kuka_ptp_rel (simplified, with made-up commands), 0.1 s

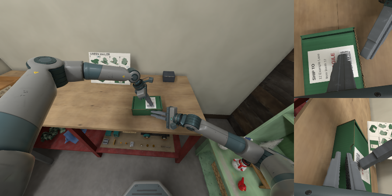R joints 30 45 -54 126 -144 36 -44, 559 -46 56, 54 74 -40, 60 0 80, 12. L joints 96 22 -108 94 -76 50 -25, 623 -34 85, 1 -42 -91, -100 0 -1, 0. Torso joints 669. Base. Head 0 43. Camera 138 -1 599, 73 0 -68, -1 -100 0

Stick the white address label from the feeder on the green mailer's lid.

R: PTP_REL {A1 -0.33, A2 0.12, A3 0.29, A4 0.85, A5 -0.39, A6 0.57, A7 0.41}
L: PTP_REL {A1 0.38, A2 0.12, A3 0.34, A4 0.14, A5 0.30, A6 0.44, A7 0.05}
